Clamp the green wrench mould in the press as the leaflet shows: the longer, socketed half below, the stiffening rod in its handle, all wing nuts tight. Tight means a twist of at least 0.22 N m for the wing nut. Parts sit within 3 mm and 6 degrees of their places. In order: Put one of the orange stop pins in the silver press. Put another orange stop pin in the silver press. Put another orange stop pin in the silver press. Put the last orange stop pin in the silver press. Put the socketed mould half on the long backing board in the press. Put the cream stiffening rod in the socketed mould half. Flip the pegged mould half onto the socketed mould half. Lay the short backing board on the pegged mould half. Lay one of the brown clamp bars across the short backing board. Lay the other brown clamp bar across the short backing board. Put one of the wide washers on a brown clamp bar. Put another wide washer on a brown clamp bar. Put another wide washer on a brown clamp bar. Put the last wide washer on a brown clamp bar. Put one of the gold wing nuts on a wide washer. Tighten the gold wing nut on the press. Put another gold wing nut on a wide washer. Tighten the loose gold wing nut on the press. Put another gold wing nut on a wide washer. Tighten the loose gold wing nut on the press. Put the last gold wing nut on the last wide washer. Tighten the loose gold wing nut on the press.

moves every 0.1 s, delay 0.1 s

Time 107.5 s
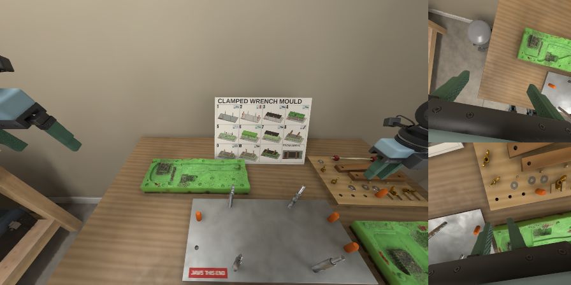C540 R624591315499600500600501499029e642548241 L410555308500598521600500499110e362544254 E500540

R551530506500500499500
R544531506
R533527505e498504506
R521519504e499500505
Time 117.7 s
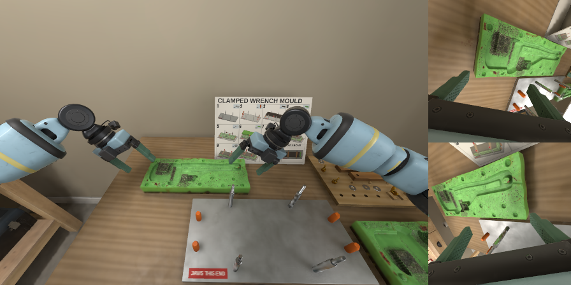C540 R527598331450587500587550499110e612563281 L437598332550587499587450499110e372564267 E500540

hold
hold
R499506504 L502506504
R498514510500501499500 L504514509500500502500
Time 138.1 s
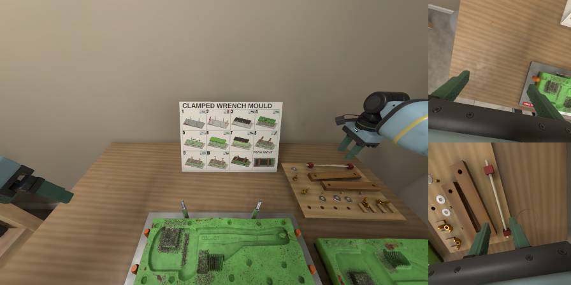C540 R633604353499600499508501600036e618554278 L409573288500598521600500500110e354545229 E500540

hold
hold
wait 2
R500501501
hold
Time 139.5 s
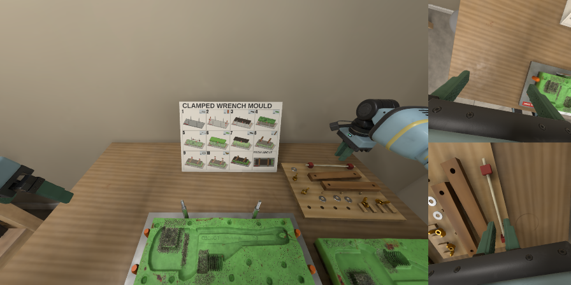C540 R631612353500600500506500600016e618557278 L409573288500598521600500500110e354545229 E500540

R496528499
R499523500
R500518500
R500510500
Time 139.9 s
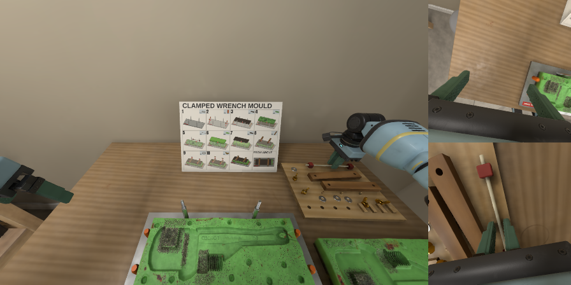C540 R630623353500600500505500600016e617563277 L409573288500598521600500500110e354545229 E500540

hold
hold
R500500500500500500484
hold
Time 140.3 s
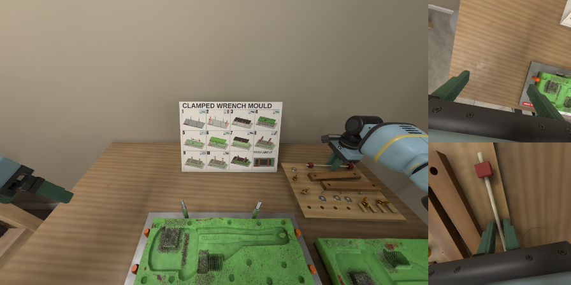C540 R630624353500600500505500600015e617564277 L409573288500598521600500500110e354545229 E500540

hold
hold
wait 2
R500493500e503493499 L501500505
R499485499 L501500512
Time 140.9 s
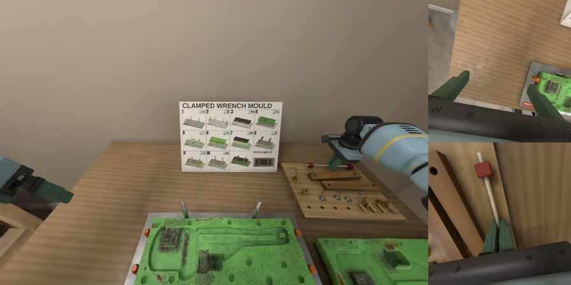C540 R630623353500600500505500600005e617563277 L410573288500598521600500500110e354545230 E500540

R496475497 L502500523
R491467494 L504500533500501500500
R482459490 L504501537
R474456484 L503500535
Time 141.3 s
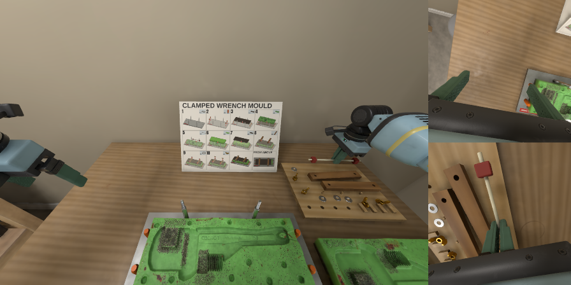C540 R627612351500600500505500600005e620559275 L411573299500598521600500499110e356546238 E500540

R468455480 L503500526500500500500
R464458477 L502500515
R459467474499499501500e510489489 L501500507
R454477470 L500500502
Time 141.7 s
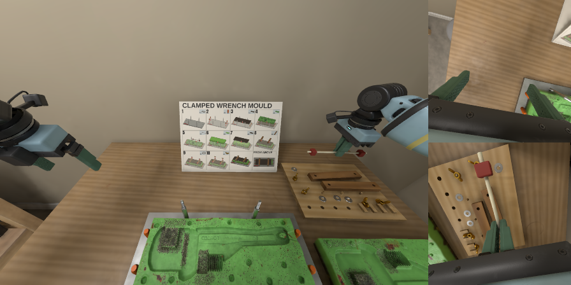C540 R612593342500600501505499600005e627554268 L412573309501598520600500499110e359548248 E500540

R450488468
R449496468
R448500468499499501500
R448500467
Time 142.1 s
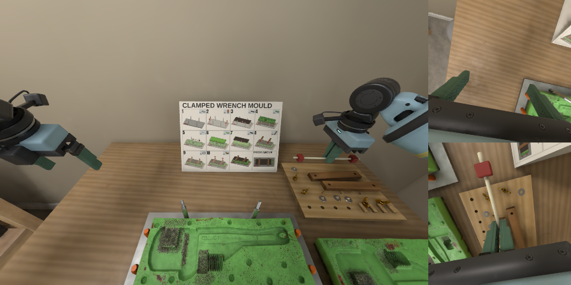C540 R591588328500600500504500600005e630552265 L412573309500598521600500499110e359548249 E500540

R448500467e495500506
R448500468
R447500468
R447502467499499501500e484497519
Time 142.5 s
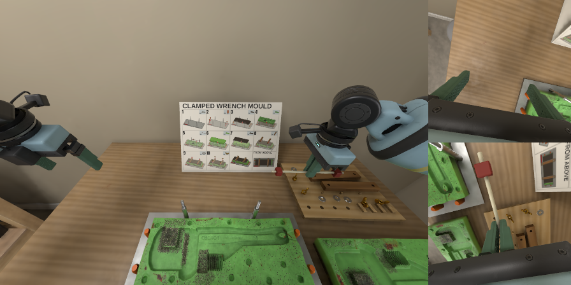C540 R568589315500600500503500600005e627554268 L412573309500598521600500499110e359548249 E500540

R448500467e480491522
R448500467e475494525
R448502468e470499527
R449506468500499500500e463502529
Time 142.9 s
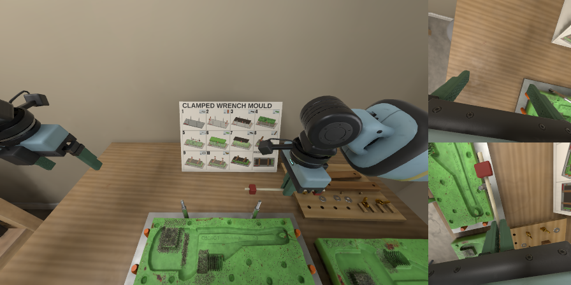C540 R543589299500600500503500600005e615551280 L412573309500598521600500499110e359548249 E500540

R450513469e460506528
R453519471e460510524
R461522475499499501500e464513518
R470524480e472515512
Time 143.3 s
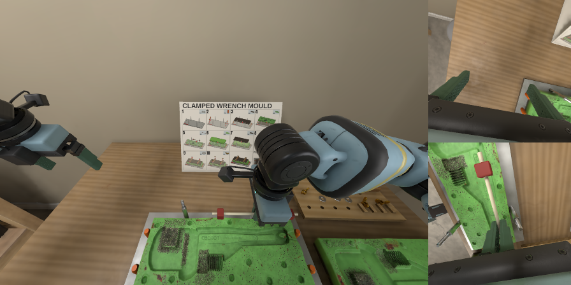C540 R524595287501600500502500600005e602554289 L412573309500598521600500499110e359548249 E500540

R483521488
R494516496
R499509499
hold
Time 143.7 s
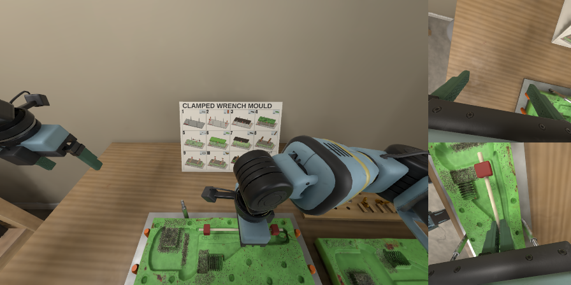C540 R518604283500600500501500600005e594559292 L412573309500598521600500499110e359548249 E500540

hold
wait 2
R499506501
R499512501
R498517501
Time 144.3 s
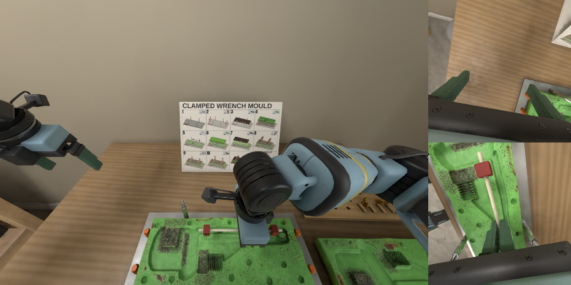C540 R518605283500600500501500600005e594560292 L412573309500598521600500499110e359548249 E500540

R498519501
R498517500
R499514500
R500511500
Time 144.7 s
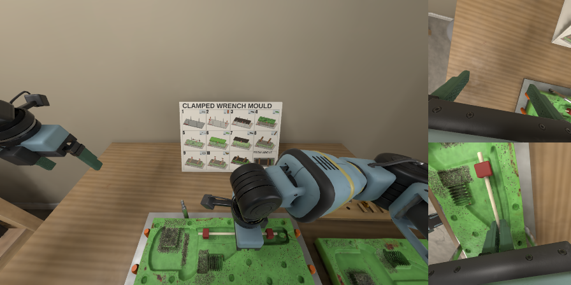C540 R517612284500600500501500600005e593565291 L412573309500598521600500499110e359548249 E500540

R500509500
R500505500
R500502500
hold
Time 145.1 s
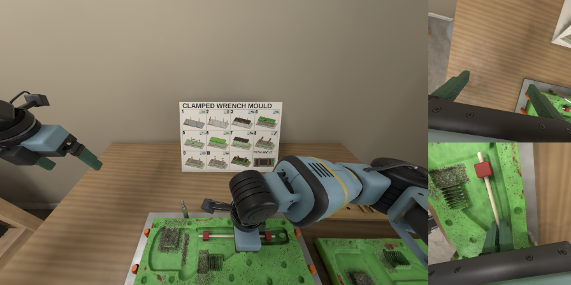C540 R517616284500600500501500600005e593567291 L412573309500598521600500499110e359548249 E500540

hold
R500500500500500500512
hold
hold
hold
